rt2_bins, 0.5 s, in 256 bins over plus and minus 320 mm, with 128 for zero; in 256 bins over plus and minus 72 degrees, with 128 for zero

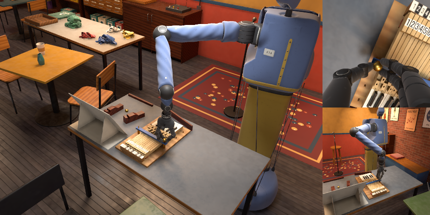R 685 -521 98, 0 -1 -100, 13 -99 1, 14, tips 0 -18 176, 15 19 178, -15 18 177. Base. Camera 1999 88 1293, -75 -37 -55, -45 89 2

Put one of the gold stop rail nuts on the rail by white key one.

0 129 127 129 128 128 81 254 128 127 129 128 128 128 128 129 128 128 128 128
